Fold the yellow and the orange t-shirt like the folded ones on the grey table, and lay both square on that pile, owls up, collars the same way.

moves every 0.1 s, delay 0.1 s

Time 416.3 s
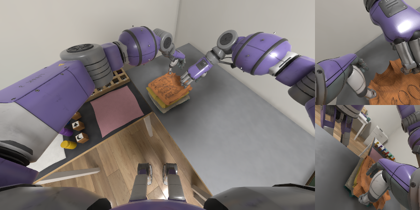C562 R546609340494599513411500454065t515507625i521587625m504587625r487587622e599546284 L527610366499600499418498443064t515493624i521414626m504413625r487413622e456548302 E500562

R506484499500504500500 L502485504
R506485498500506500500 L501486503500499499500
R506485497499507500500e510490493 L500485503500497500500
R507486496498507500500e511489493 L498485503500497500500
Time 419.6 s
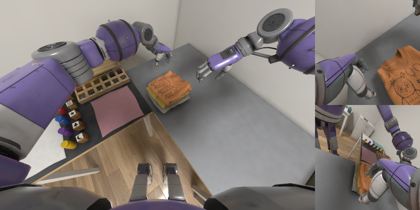C562 R558588329498600509401500484065t515507625i521587625m504587625r487587622e615535267 L508607371500600500419500441064t515493624i521414626m504413625r487413622e442547302 E500562

L493522496500502500500
L496521497e501508498
L498518498500501500500
L500515498
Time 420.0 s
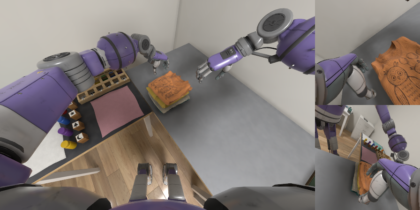C562 R558588329498600509401500484065t515507625i521587625m504587625r487587622e615535267 L505616369500600500418500443064t515493624i521414626m504413625r487413622e441552300 E500562

L500512498
L501507498
hold
hold
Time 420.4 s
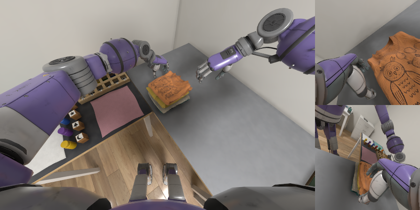C562 R558588329498600509401500484065t515507625i521587625m504587625r487587622e615535267 L505621368500600500417500444064t515493624i521414626m504413625r487413622e442554299 E500562

L500500500
hold
L500500499
L501500498
L502500496
L503500496
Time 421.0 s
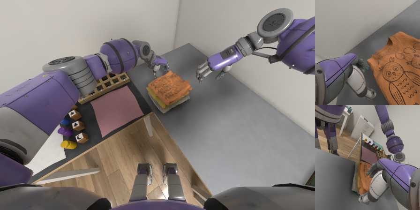C562 R558588329498600509401500484065t515507625i521587625m504587625r487587622e615535267 L506621368500600500417500444064t515493624i521414626m504413625r487413622e442554299 E500562

L503500495
L503500495
L503500494
L503500494
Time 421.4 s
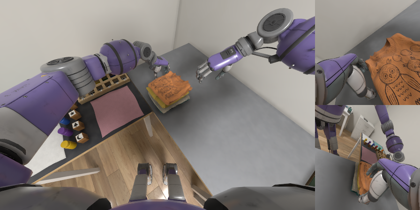C562 R558588329498600509401500484065t515507625i521587625m504587625r487587622e615535267 L507621366500600500417500444064t515493624i521414626m504413625r487413622e440554299 E500562

L503500495
L503500495
L503500495
L503500495
